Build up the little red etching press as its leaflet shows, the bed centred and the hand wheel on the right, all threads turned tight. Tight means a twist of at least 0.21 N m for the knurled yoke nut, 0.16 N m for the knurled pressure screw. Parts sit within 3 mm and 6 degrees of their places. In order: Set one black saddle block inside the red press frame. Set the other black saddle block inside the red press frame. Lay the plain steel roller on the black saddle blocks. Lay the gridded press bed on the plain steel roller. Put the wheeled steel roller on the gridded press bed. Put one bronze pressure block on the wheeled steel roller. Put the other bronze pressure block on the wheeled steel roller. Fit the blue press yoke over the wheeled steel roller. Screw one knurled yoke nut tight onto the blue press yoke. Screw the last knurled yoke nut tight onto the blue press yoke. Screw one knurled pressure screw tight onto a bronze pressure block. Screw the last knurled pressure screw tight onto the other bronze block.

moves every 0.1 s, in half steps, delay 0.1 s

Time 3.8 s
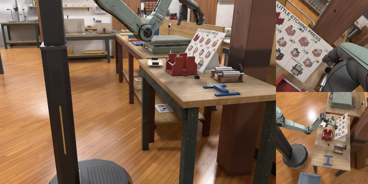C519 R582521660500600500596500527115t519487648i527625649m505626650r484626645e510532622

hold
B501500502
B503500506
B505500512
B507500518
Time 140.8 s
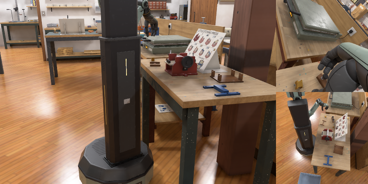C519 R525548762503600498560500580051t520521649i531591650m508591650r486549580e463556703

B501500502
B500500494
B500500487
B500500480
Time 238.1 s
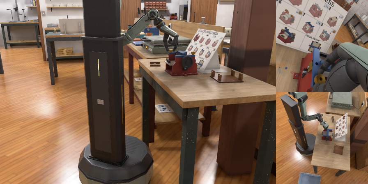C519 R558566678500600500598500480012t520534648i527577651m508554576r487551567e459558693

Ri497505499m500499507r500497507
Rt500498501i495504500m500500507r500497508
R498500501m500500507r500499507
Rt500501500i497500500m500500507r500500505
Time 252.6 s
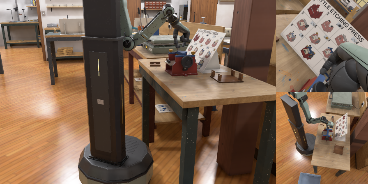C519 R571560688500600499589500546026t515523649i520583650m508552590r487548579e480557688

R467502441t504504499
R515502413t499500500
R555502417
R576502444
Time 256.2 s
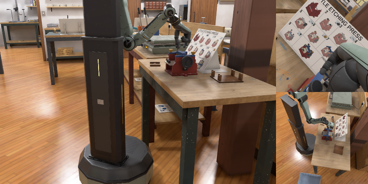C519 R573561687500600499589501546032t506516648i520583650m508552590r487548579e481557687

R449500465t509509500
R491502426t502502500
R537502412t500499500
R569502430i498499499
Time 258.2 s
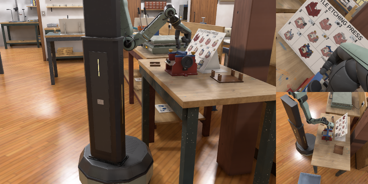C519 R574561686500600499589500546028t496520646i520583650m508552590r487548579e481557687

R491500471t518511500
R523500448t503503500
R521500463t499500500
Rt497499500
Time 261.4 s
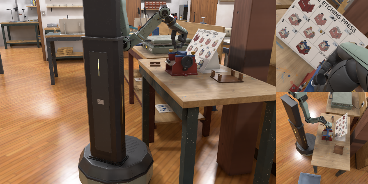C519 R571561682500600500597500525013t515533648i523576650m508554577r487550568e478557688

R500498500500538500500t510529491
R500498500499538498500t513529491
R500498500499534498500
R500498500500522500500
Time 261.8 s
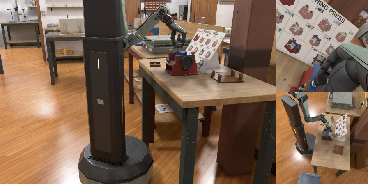C519 R571561682500600500600500498013t512533648i524575650m508554576r487552567e475558690

Rt517529491
hold
hold
R500498500t518529491
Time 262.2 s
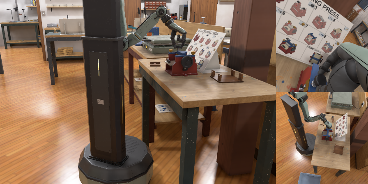C519 R571561682500600500600500492013t513533648i524575650m508554576r487552567e475558690

hold
R500496500t519530490
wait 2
R498496501t510515497i500487496
R498494501t499500500i500499500
Ri500501500
Rt499500500
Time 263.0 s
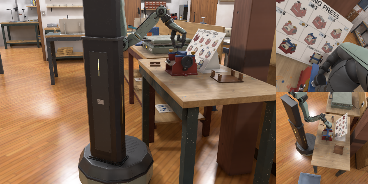C519 R571561682500600500600500492016t514531649i524577651m508554576r487552567e475558690

Rt500500499i500500499
Rt501499500
Rt501495500i500504500m500500501r500500501
Rt504496500i498506500m500499506r500498505
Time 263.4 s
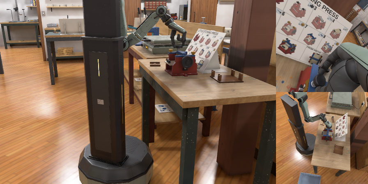C519 R571560682500600500600500492019t514529648i524579650m508554576r487552568e475558690

Rt505499500i497505500m500500507r500499506
Rt504502500i497501499m500500507r500499506
R500490500t502499501i498503500m500499506r500499506
R500470500t501495500i498506500m500500503r500498505
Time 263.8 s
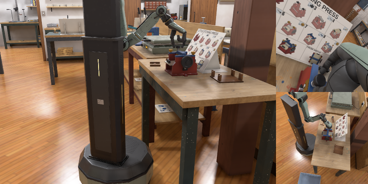C519 R571559682500600500600500491022t518528649i520584650m508553585r487550575e476558690

R501446510t501493500i499507500m500500503r500498504
R499426530m500500502
R497434558498498501500
R497468588m500499502
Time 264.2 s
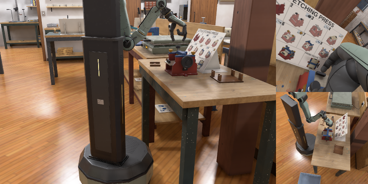C519 R571546688500600500600500492032t519521649i520591650m508553588r487548579e487556690

R495504607501496502500
R494526614501496502500
R494538612501496502500
R495542610503496500500
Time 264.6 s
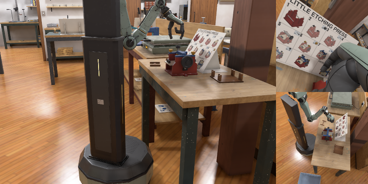C519 R570550712499600499600501494032t519521649i520591650m508552590r487548579e484556696

R497544609503496500500
R495546610503496500500
R495546610502496499500
R495546610502496499500
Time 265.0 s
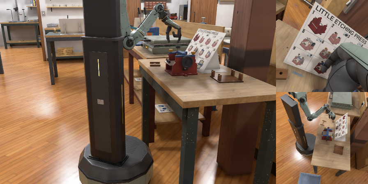C519 R569560736499600499600501497032t519521649i520591650m508552590r487548579e481557701

R497548609503496500500
R495550607503496500500
R497554603503496500500
R498560595503496500500
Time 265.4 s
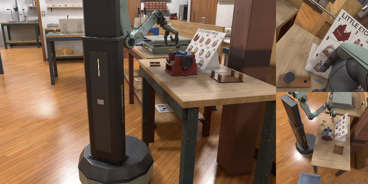C519 R569571760499600499600501499032t519521649i520591650m508552590r487548579e482556707

R498560574
R499552541
R499538517
R500518503
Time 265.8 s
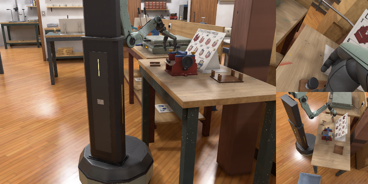C519 R568582771499600500600501500032t519521649i520591650m508552590r487548579e482555709

hold
hold
hold
R501514502500498500500
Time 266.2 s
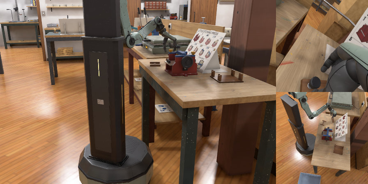C519 R568583771499600500600501500032t519521649i520591650m508552590r487548579e482555709

R500528500
R500532497
R502528499502500499500
R500518500
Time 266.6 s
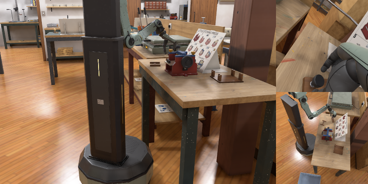C519 R568589771499600501600501501032t519521649i520591650m508552590r487548579e480556707

hold
hold
hold
Rt500504500i500497500
Rt500505500i500495500
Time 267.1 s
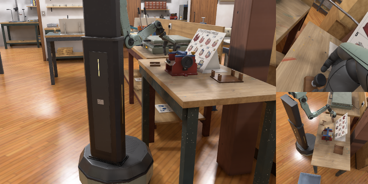C519 R568590771499600501600501501031t519522649i520591650m508552590r487548579e480556707

Rt500505500
Rt500504500i500496500
Rt500504500i500496500
Rt500504500i500496500
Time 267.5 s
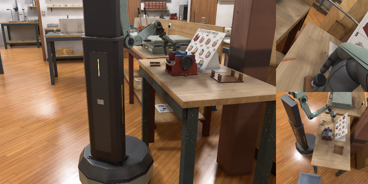C519 R568590771499600501600501501022t519527649i520585650m508552590r487548579e480556707

Rt500504500i500495500
Rt500504500i500495500
Rt500504500i501495500
Rt500504500i501495500
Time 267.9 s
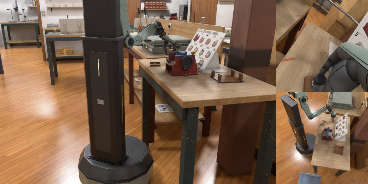C519 R568590771499600501600501501016t520531649i520580650m508552590r487548579e480556707

Rt500502499i500498499
Rt500506498i500494498m500500498r500500498
Rt501510497i501490497m500499496r500500496
Rt501511498i502490498
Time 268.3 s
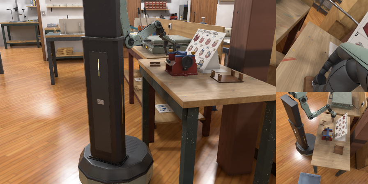C519 R568590771499600501600501501014t520533648i520579650m508552588r487548577e480556707

R500494500m500500496r500500496
R500482500m500500496r500500497
R500466500m500500496r500500497
R500450500i501490497m500500496r500501497
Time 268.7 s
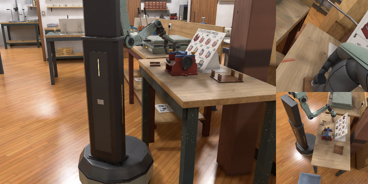C519 R568586771499600501600501501013t520533648i521579650m508552582r487548573e481556708

R502432493500498500500
R505410482m500500496r500501497
R511402461497498500500
R520410438497496500500m500501497r500501498
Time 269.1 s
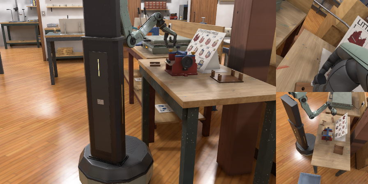C519 R570568766500600501600500502013t520533649i521579650m508552578r487549569e485554710

R526426417498496501500
R530446400498496501500m500502499r500502499
R531458393498496501500
R533464392500496500500
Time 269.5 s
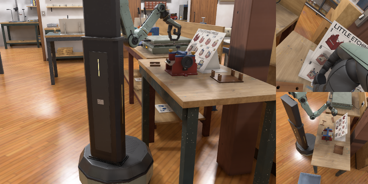C519 R576555746500600500600500506014t520533649i521579650m508554576r487551568e490554707

R532466390499496498500
R529468390497496500500
R526466390497496500500
R519466388497496500500
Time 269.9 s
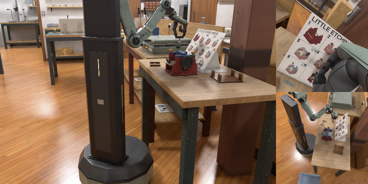C519 R582547721500600500600500510015t520533649i521579650m508554576r487552568e496553699

R511468387497496500500
R503468388499496498500
R498468388499496496500
R491468386498496491500
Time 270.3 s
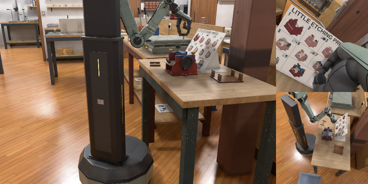C519 R583540697502600500599498513015t520533649i521579650m508554576r487552568e501552690

R487470387498498489500
R485470388498498489500
R487472387496498490500
R485476386496498490500
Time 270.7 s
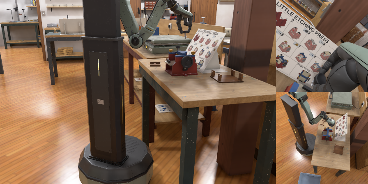C519 R580533671511599499598489516015t520533649i521579650m508554576r487552568e500551679

R488500391497498500500
R491536402499496511500
R496568429499496517500t502510498
R500592463499496514500
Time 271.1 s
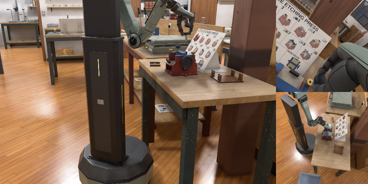C519 R578540650506600499598494519015t520533649i521579650m508554576r487552568e499550670

R501590489498496510500
R500570500
R500540503498500501500
R498518501
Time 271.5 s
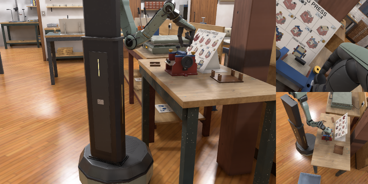C519 R578555649501600499598499521015t520533649i521578650m508554576r487552568e493553674

hold
hold
hold
hold
